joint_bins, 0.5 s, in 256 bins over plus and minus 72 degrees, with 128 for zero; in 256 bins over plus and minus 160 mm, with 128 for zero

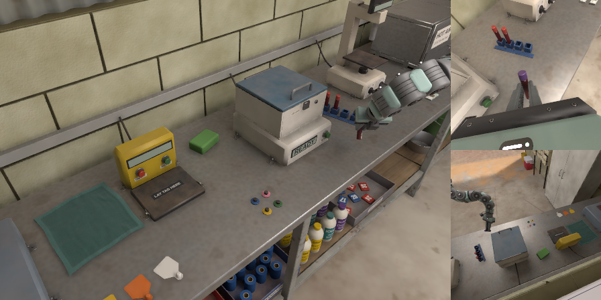R joints -34 3 31 19 29 -37 117, 532 -214 101, -12 -59 -80, -98 19 1, 14. Torso joints 540. Base. Camera 1145 770 855, -8 -77 -64, -99 11 0

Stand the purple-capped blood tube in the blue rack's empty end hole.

116 120 129 126 110 131 134 22 128 128 128 128
